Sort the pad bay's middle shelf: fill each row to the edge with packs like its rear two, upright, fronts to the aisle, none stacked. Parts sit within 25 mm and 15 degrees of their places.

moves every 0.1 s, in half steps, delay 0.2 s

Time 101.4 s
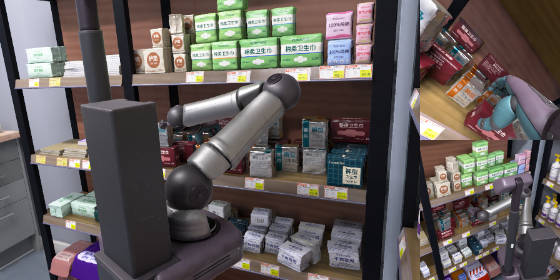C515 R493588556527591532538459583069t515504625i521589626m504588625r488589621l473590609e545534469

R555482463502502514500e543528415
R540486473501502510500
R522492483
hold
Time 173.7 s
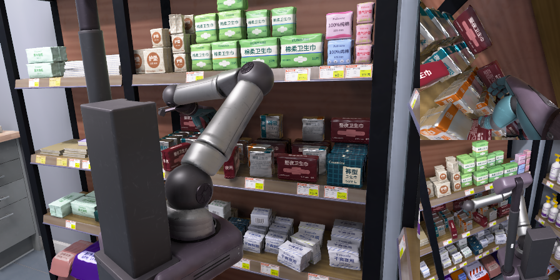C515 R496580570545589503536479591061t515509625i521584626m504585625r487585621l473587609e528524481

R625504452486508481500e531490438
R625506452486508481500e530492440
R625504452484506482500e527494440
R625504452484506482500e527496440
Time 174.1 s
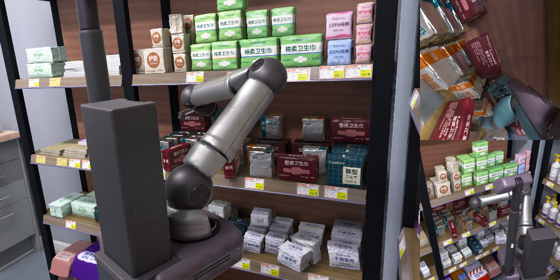C515 R518581562554584493539483591061t515509625i521584626m504585625r487585621l473587609e534522470

R627506451484506485500e524496439
R627506451485506486500e523498441
R627504451484506487500e523500441
R626504450484506490500e523504441
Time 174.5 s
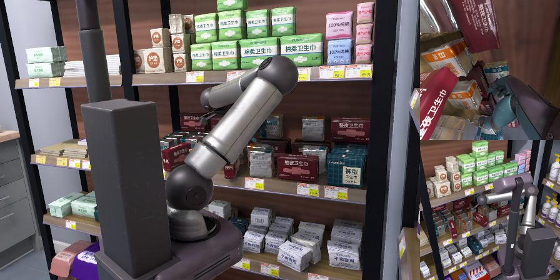C515 R539582553561577483540488591061t515509625i521584626m504585625r487585621l473587609e538521459

R626504450485504492500e521506442
R624502448485504495500e520508443
R620502449486504496500e518510447
R607502455487504498500e516512454
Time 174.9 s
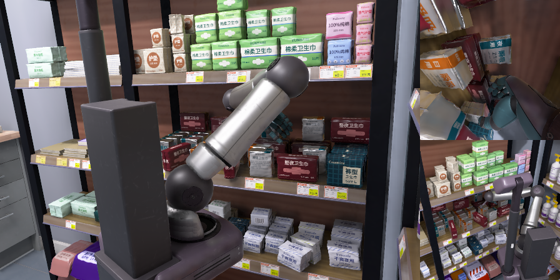C515 R561583545564572474543495590061t515509625i521584626m504585625r487585621l473587609e541522449

R592502463490502498500e514512464
R569502470492502499500e512510474
R550502478
R526500488497500500500
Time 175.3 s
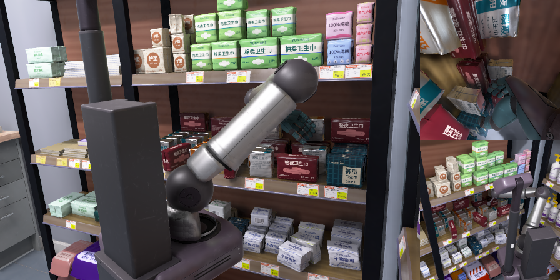C515 R577583538564570468544501590061t515509625i521584626m504585625r487585621l473587609e544524443

hold
R502498496
hold
hold
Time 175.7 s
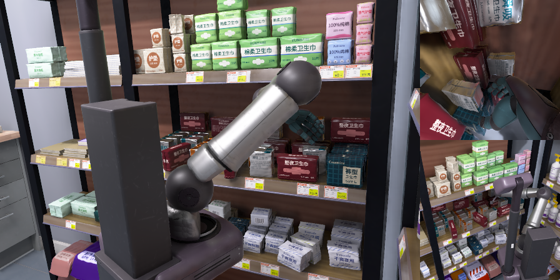C515 R581584536564569467544502590061t515509625i521584626m504585625r487585621l473587609e544524441

R499498498
hold
hold
R498498501
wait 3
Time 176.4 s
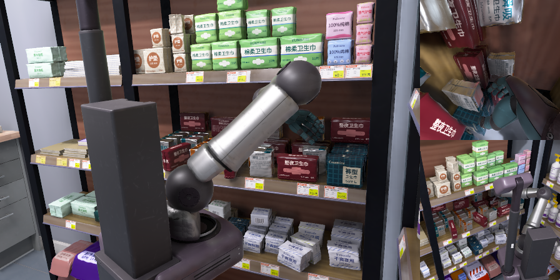C515 R581583536564569467544502590061t515509625i521584626m504585625r487585621l473587609e544524441

hold
R498504501494498502500t500499500i500502500m500501500r500502500l500502500
R498510507490494504500
R498522507488494505500r500501500l500501500
R500532503491496505500t500503500i500495500m500495500r500495500l500494500
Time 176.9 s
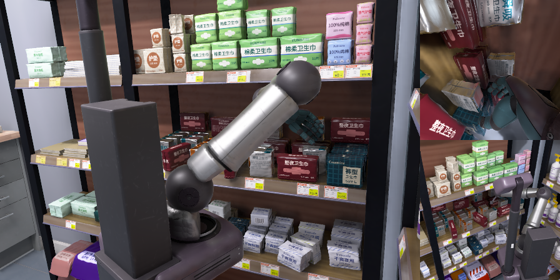C515 R581584537564569466544503590062t515508625i521585626m504585625r487586621l473588609e544525442

R500536500493500504500i500495500
R499536498r500495500
R499534498t500503500i500498500e513518512
R499528498498500501500t500501500
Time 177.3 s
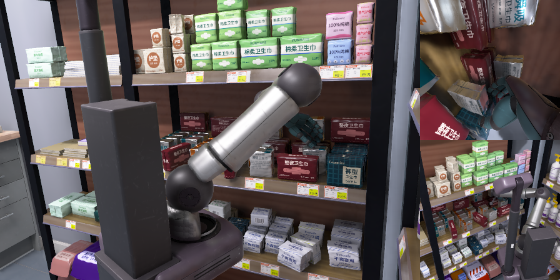C515 R581589537563569464542510590056t515510625i521582626m504581625r487582621l473583609e546527445

R499518498t500506499i500496499m500498499
Rt500501500i500499500m500499500
hold
Rt500504500i500495500m500496500r500494500l500494500
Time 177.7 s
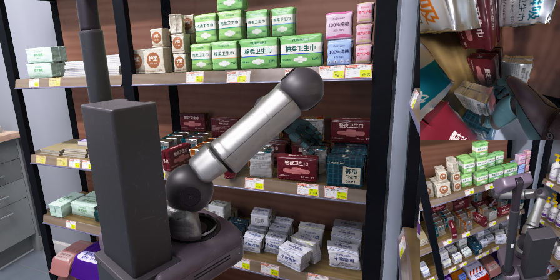C515 R581594537562569463542511590050t515514624i521579625m504580625r487581621l473583609e547529446

Rt500506500i500495500m500495500r500490500
Rt500505500i500495500m500495500r500495500l500494500
Rt500504500i500495500m500495500r500495500l500495500
Rt500504500i500495500m500495500r500497500
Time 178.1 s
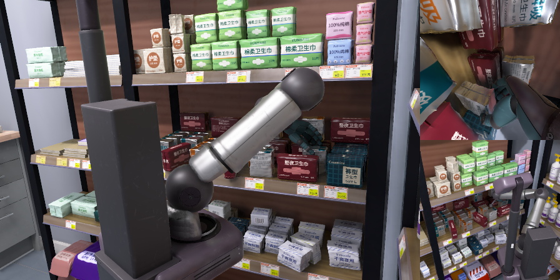C515 R581594537562569463542511590043t515518625i521575625m504576625r487574622l473577609e547529446

Rt500505500l500497500
Rt500504499i500498500m500499500r500495500l500495500
Rt500509498i500495499m500498499r500495500l500495500
Rt500513497i500492498m500496499l500495500
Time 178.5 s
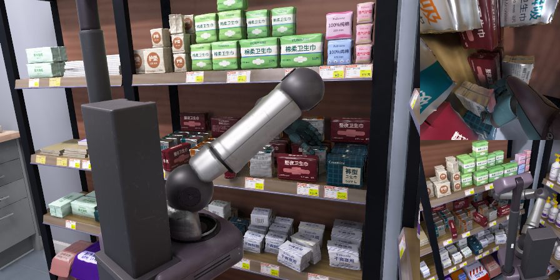C515 R581594537562569463542511590037t515520625i521572626m504571625r487571621l473573609e547529446

hold
hold
R499492498t500508499r500498500l500499500
R499484498t500506499i499496500
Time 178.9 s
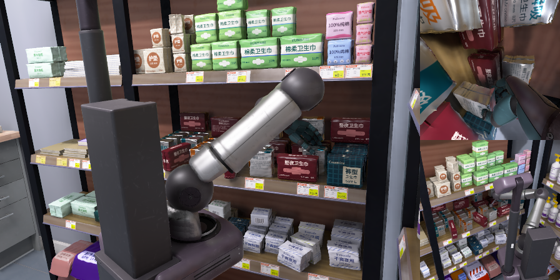C515 R581594537562569463542511590028t515527623i521569625m504569625r487567622l473567609e547529446

R500472497t500504500r500498500l500499500
R500466497t500503500i500497500r500498500l500498500
R499466498t500502500m500498500r500498500
R499472498t500502500r500497500
